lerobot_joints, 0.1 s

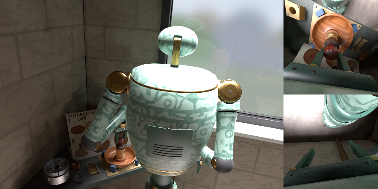R joints -25 4 -18 109 25 -98 49, 178 -158 38, 0 1 -100, 0 100 1, 110. L joints -21 23 -13 132 49 -124 108, 234 268 164, 13 12 -98, -67 74 0, 42. Torso joints 504. Base. Camera -941 53 953, 92 8 -38, 10 -99 5
{"right_j1.pos": -25.5, "right_j2.pos": 3.5, "right_j3.pos": -18.5, "right_j4.pos": 108.8, "right_j5.pos": 25.0, "right_j6.pos": -98.2, "right_j7.pos": 48.8, "right_grip.pos": 100, "left_j1.pos": -21.2, "left_j2.pos": 23.0, "left_j3.pos": -12.6, "left_j4.pos": 132.5, "left_j5.pos": 49.3, "left_j6.pos": -123.7, "left_j7.pos": 108.3, "left_grip.pos": 38, "t1.pos": 504.4, "forward.pos": 0.0, "left.pos": 0.0, "turn_left.pos": 0.0}

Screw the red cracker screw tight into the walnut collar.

{"right_j1.pos": -25.4, "right_j2.pos": 3.4, "right_j3.pos": -18.5, "right_j4.pos": 108.8, "right_j5.pos": 25.0, "right_j6.pos": -98.4, "right_j7.pos": 48.8, "right_grip.pos": 100, "left_j1.pos": -20.3, "left_j2.pos": 36.3, "left_j3.pos": -17.9, "left_j4.pos": 132.5, "left_j5.pos": 52.5, "left_j6.pos": -110.2, "left_j7.pos": 84.4, "left_grip.pos": 24, "t1.pos": 504.1, "forward.pos": 0.0, "left.pos": -0.1, "turn_left.pos": 0.0}
